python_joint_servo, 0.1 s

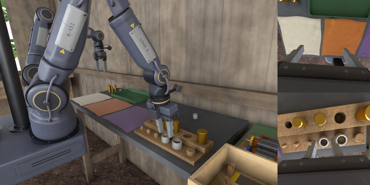R joints 21 21 -8 118 -25 24 -8, 388 -370 54, 17 0 -98, 0 -100 0, 39. L joints 4 20 -3 85 -20 73 -1, 478 321 233, 0 0 -100, 0 -100 0, 110. Torso joints 501. Base. Camera -17 -752 359, 58 77 -26, 79 -62 -6
right.servo_j([0.369, 0.369, -0.133, 2.066, -0.435, 0.420, -0.142])
right.gripper.move(0.039)
left.servo_j([0.061, 0.356, -0.053, 1.485, -0.345, 1.278, -0.014])
left.gripper.move(0.110)
torso.move(0.501)
base.move(0.000, 0.000, 0.000)

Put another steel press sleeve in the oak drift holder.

right.servo_j([0.339, 0.284, -0.108, 2.044, -0.408, 0.539, -0.144])
